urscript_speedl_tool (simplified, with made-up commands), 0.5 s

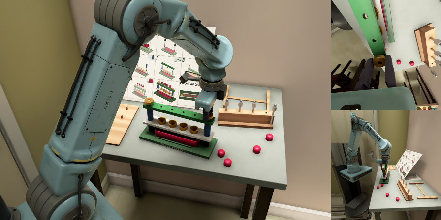R 115 586 739, 0 100 0, 42 0 91, 27. Base. Camera 736, -2 62 79, 100 3 0

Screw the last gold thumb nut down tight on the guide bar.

speedl(in_tool([-0.025, -0.013, 0.000, 0.01, 0.01, 2.05]), a=5)
rq_move(193)
set_base([0.000, 0.000, 0.000])
